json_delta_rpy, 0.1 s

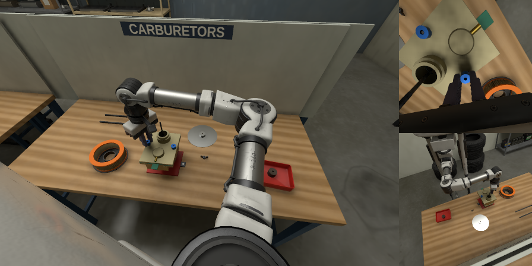R 528 401 147, -1 1 -100, -99 15 1, 17. Base. Head 26 47. Camera 242 35 641, 61 30 -73, 44 -90 0

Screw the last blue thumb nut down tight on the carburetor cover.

{"arm": {"position": {"x": -0.2, "y": 0.3, "z": -2.1}, "grip": 0.00}}
